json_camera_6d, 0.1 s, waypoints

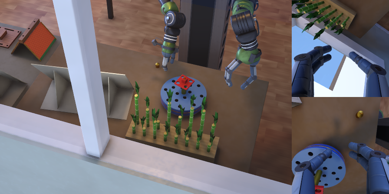R 105 -157 2079, 0 62 78, 37 -73 58, 38, tips 0 -28 145, 12 27 147, -12 27 147. L 344 -50 1639, -31 89 34, 94 24 23, 40, tips 0 29 145, 12 -28 147, -12 -28 147. Base. Camera 1602, -2 -65 -76
{"right": {"position": [0.105, -0.157, 2.079], "rotation": [-0.929, -0.289, 0.229, 0.369, -0.729, 0.577], "gripper": 0.038, "thumb": [0.000, -0.028, 0.145], "index": [0.012, 0.027, 0.147], "middle": [-0.012, 0.027, 0.147]}, "left": {"position": [0.344, -0.050, 1.639], "rotation": [-0.127, -0.391, 0.912, 0.943, 0.236, 0.233], "gripper": 0.040, "thumb": [0.000, 0.029, 0.145], "index": [0.012, -0.028, 0.147], "middle": [-0.012, -0.028, 0.147]}, "base": [0.000, 0.000, 0.000]}

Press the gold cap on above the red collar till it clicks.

{"right": {"position": [0.066, -0.192, 2.169], "rotation": [-0.958, -0.207, 0.199, 0.286, -0.744, 0.604], "gripper": 0.039, "thumb": [0.000, -0.028, 0.145], "index": [0.012, 0.028, 0.147], "middle": [-0.012, 0.028, 0.146]}, "left": {"position": [0.344, -0.050, 1.639], "rotation": [-0.128, -0.391, 0.912, 0.944, 0.235, 0.233], "gripper": 0.040, "thumb": [0.000, 0.029, 0.146], "index": [0.012, -0.027, 0.146], "middle": [-0.012, -0.027, 0.146]}, "base": [0.000, 0.000, 0.000]}
